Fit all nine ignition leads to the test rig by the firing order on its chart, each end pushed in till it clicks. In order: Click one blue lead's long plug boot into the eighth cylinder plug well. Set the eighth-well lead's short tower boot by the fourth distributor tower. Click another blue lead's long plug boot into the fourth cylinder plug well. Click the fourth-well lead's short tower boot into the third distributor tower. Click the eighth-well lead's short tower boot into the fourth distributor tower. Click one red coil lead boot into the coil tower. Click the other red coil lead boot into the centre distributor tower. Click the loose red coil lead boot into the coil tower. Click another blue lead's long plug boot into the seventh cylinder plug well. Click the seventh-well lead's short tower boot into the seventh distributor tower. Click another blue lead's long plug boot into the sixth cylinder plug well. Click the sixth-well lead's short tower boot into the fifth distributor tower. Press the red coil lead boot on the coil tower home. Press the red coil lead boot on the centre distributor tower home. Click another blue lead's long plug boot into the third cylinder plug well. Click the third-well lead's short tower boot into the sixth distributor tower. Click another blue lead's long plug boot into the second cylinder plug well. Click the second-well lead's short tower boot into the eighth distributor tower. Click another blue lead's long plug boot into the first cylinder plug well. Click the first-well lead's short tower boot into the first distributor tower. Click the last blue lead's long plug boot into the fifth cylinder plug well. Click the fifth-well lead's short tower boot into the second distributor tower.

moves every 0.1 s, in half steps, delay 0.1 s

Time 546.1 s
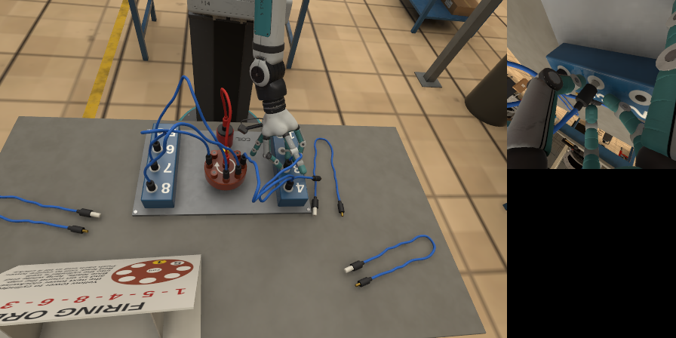C559 R544664358533580450581503559034t500475647i612463630m515520647r485520647l383462625e510521431

R504494494512500503500l499500499
R503492492513500505500l501500501
R500492491512500505500l501501502
Rl501500501
Rl501501501
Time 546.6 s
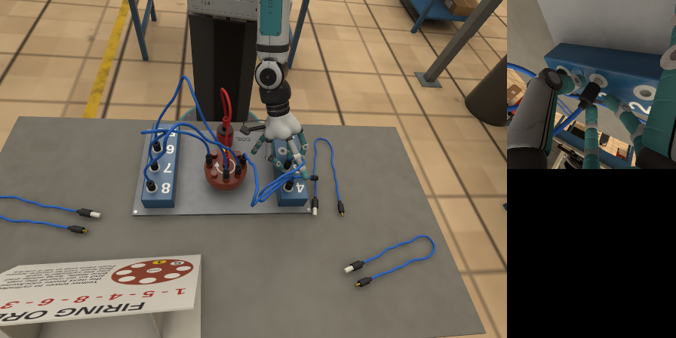C559 R545663356531586458581500559034t500475647i613464629m515520647r485520647l385463627e510521431

R498498501
hold
Rl499500499
hold
hold
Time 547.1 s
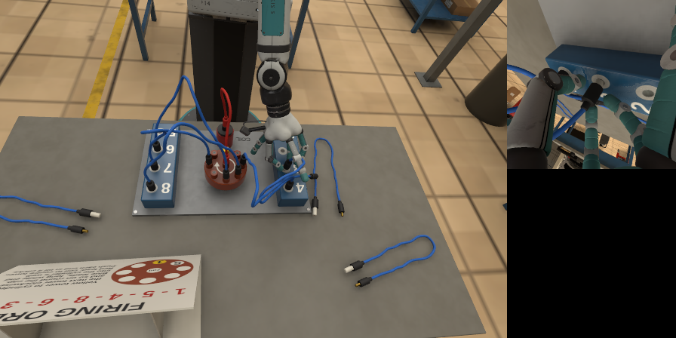C559 R545663356530586458581500559034t500475647i613464629m515520647r485520647l387463629e510521431

hold
hold
hold
hold
hold
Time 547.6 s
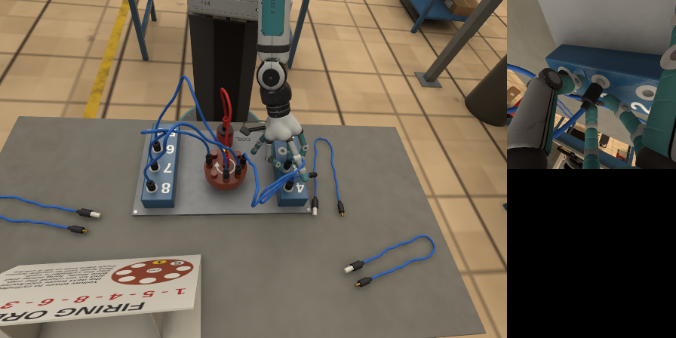C559 R545663356530586458581500559034t500475647i613464629m515520647r485520647l387463629e510521431

hold
hold
hold
hold
hold
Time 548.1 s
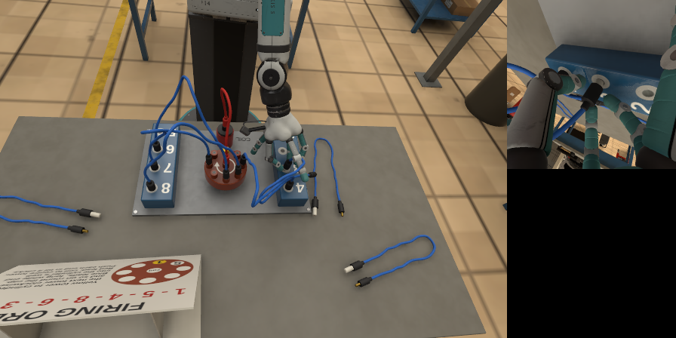C559 R545663356530586458581500559034t500475647i613464629m515520647r485520647l387463629e510521431

hold
hold
hold
hold
hold
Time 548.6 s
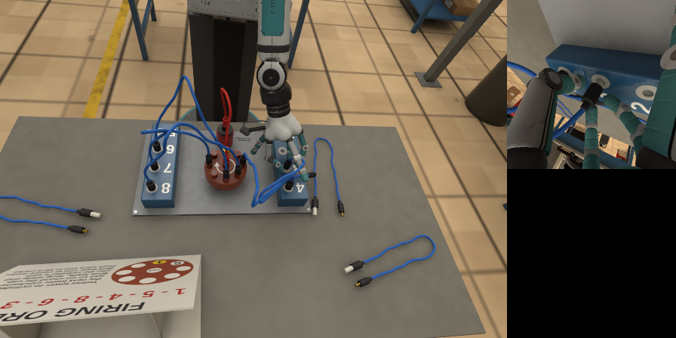C559 R545663356530586458581500559034t500475647i613464629m515520647r485520647l387463629e510521431

hold
hold
hold
hold
hold
